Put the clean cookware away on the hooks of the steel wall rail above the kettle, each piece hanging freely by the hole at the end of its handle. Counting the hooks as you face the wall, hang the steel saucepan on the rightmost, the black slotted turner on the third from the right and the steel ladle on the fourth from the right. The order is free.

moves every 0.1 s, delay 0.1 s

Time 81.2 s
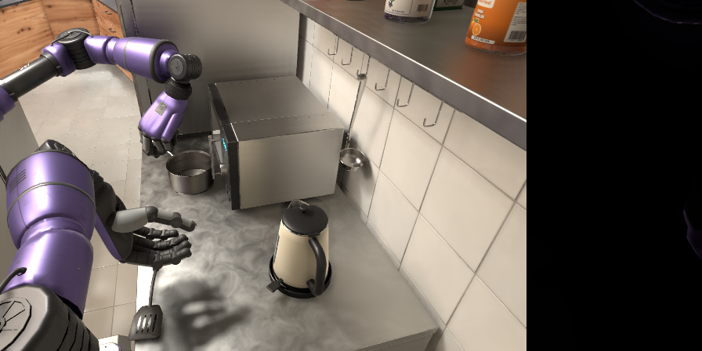C536 R450662405595527518477595481047t526545717i537618719m507619719r478619713l452623691e430597299 L405675543498591542566469569042t526452717i541384719m511384719r483430615l462431604e326595578

hold
R499500501 L498498499
L498498499
L498498499
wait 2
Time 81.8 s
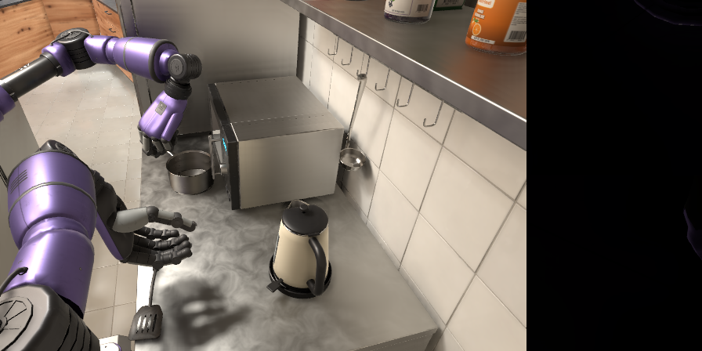C536 R451662405595527518477595481047t526545717i537618719m507619719r478619713l452623691e430597299 L405674543498590543566469569042t526452717i541384719m511384719r483430615l462431604e326595578

R499499500 L498507504
L498515508
L498519510
L498518509
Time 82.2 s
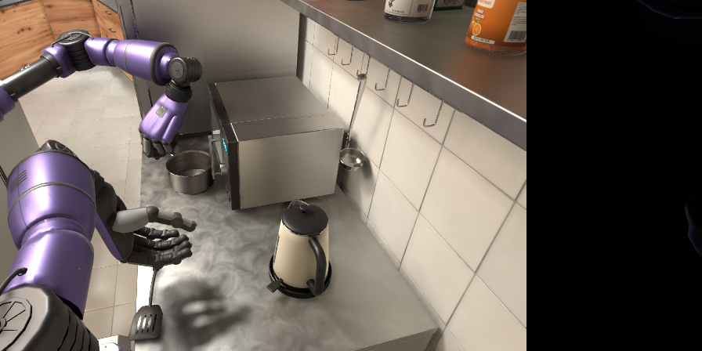C536 R451662405595527518477595481047t526545717i537618719m507619719r478619713l452623691e430597299 L405679545498590543566469569042t526452717i541384719m511384719r483430615l462431604e325597579

L498514507
L498512505
L499510505e510505495
L499508504
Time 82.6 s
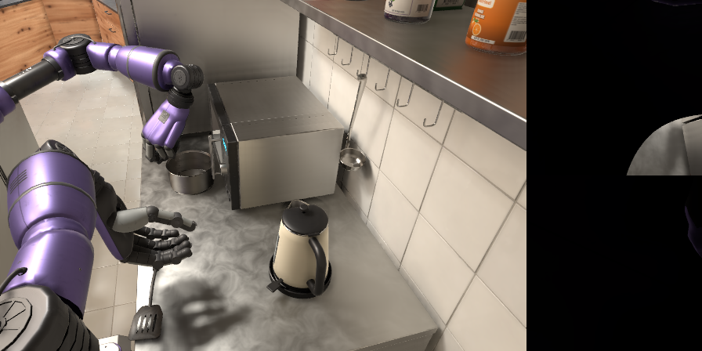C536 R451662405595527518477595481047t526545717i537618719m507619719r478619713l452623691e430597299 L404685548497591542566469569042t526452717i541384719m511384719r483430615l462431604e324600580

L498503502
L498500500
hold
hold
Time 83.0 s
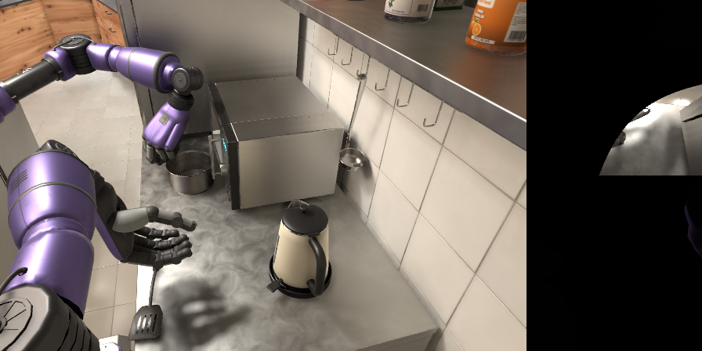C536 R451662405595527518477595481047t526545717i537618719m507619719r478619713l452623691e430597299 L404688550498590543566469569042t526452717i541384719m511384719r483430615l462431604e324601581

Lt500497500i500503500m500504500
Lt500496500i500504500m500505500
Lm500505500
Lt500497500i500504500m500505500
Lt500497500i500504500m500505500
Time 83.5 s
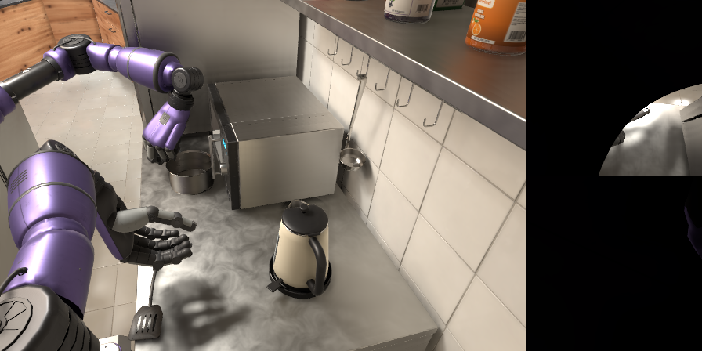C536 R451662405595527518477595481047t526545717i537618719m507619719r478619713l452623691e430597299 L404687550498590543566469569035t526449717i541387719m511388719r483430615l462431604e324601581

Lt500497500i500504500m500505500
Lt500497500i500504500m500505500
Lt500497500i500504500m500505500
Lt500497500i500504500m500505500
